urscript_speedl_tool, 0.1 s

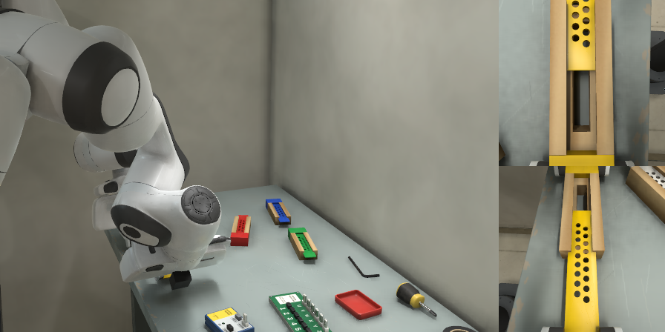R -156 571 1120, -29 74 60, 90 0 43, 24. L -237 576 1290, 15 93 -33, -91 0 -42, 39. Camera 596, 0 30 95, 100 -1 0

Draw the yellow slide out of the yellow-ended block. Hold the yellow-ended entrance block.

speedl(in_tool([-0.103, 0.002, -0.084, 0.03, 0.02, 0.04]), a=5) # right
rq_move(255) # right
speedl(in_tool([0.000, 0.000, 0.000, 0.00, 0.00, 0.00]), a=5) # left
rq_move(255) # left
